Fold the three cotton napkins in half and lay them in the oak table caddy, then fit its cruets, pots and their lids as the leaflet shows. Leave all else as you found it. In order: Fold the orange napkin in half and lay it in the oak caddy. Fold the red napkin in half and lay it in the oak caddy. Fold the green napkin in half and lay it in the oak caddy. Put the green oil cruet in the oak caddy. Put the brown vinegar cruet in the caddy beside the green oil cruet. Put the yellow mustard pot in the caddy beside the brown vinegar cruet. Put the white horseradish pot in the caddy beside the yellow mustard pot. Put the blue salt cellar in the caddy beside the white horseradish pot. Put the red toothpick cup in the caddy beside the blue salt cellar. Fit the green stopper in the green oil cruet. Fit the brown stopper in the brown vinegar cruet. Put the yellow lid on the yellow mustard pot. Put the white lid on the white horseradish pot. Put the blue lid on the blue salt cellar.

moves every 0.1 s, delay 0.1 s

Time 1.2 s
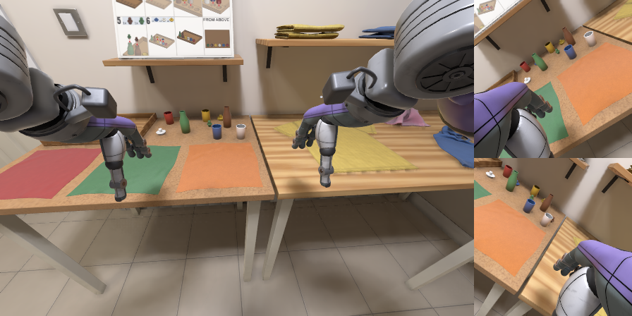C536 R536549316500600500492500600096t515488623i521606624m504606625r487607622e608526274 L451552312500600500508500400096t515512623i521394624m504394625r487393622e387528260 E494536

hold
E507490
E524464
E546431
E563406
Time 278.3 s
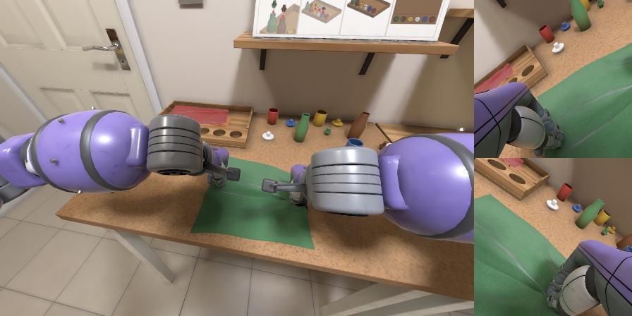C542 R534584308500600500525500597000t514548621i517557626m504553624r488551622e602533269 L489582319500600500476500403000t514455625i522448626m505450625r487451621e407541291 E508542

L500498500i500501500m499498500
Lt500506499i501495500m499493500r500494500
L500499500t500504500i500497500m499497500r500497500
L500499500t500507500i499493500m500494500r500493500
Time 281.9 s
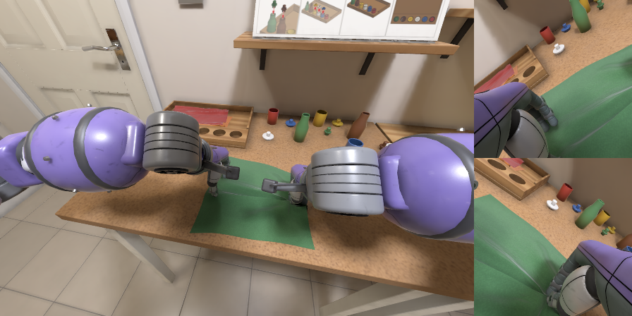C542 R534584308500600500525500597000t514548621i517557626m504553624r488550622e602533269 L489580319500600500476500403046t515484625i521423625m504422625r487422621e407540291 E508542

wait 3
Lt500502500i500498500m500499500r500499500
hold
Lm500499500
hold
hold
L501500500500501500500
L502500501
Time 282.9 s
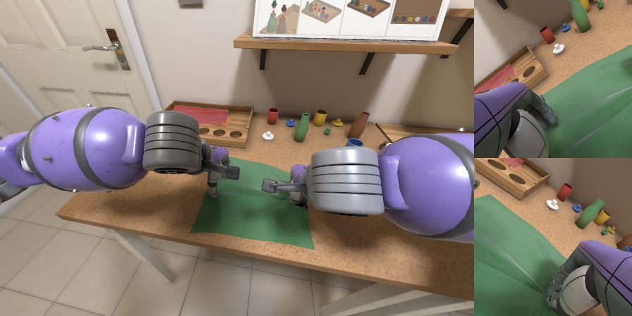C542 R534584308500600500525500597000t514548621i517557626m504553624r488550622e602533269 L489580319500600500476500403054t515488625i521419625m504419625r487419621e407540291 E508542

L503501503500501500500
L503502504500502500500
L504504504500502500500
L504505504500502500500
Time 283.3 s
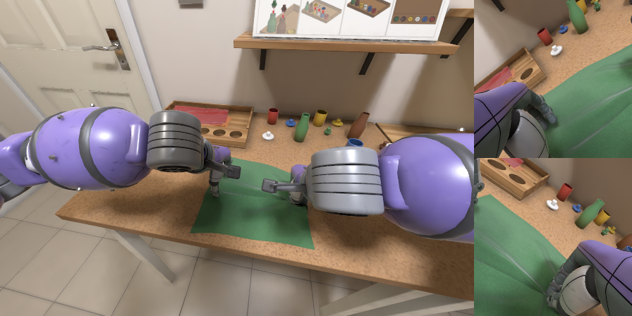C542 R534584308500600500525500597000t514548621i517557626m504553624r488550622e602533269 L490581320500600500473500404054t515488625i521419625m504419625r487419621e408541291 E508542

L503505503
L501506501
L500506500
L500506500
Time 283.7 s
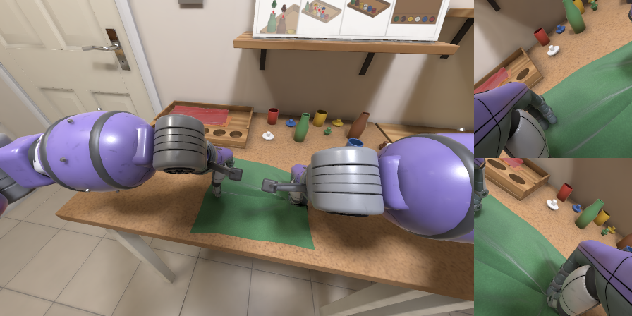C542 R534584308500600500525500597000t514548621i517557626m504553624r488550622e602533269 L491583321500600500472500404054t515488625i521418625m504419625r487419621e408542292 E508542

Le499498500
L500502500
hold
L500501500
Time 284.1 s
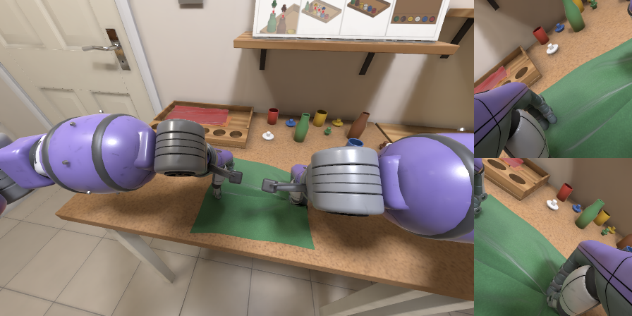C542 R534584308500600500525500597000t514548621i517557626m504553624r488550622e602533269 L491584321500600500472500404054t515488625i521419625m504419625r487419621e408542292 E508542

hold
Lm500499500
Lt500498500i500502500m500501500r500501500
Lt500495499i500503500r500506500
Lt500490499i500505500m500503500
Lt501487498i500507499m500505499
Lt501488498i500507499m500506499r500503500
Lt500493499m500505499r500504500
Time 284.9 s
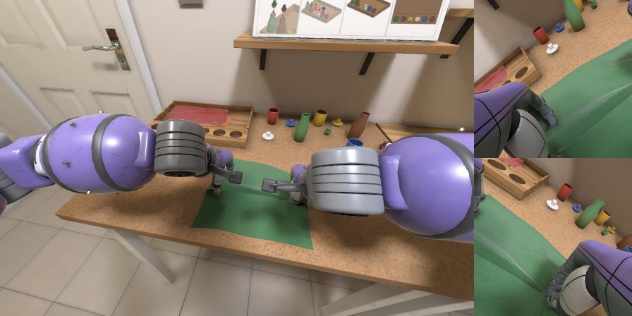C542 R534584308500600500525500597000t514548621i517557626m504553624r488550622e602533269 L491584321500600500472500404039t516477623i521425625m504422625r487424621e408542291 E508542

Lt500498500i500503500m500504500r500505500
Lt499502501r500505500
Lm500502501
Lr500503500
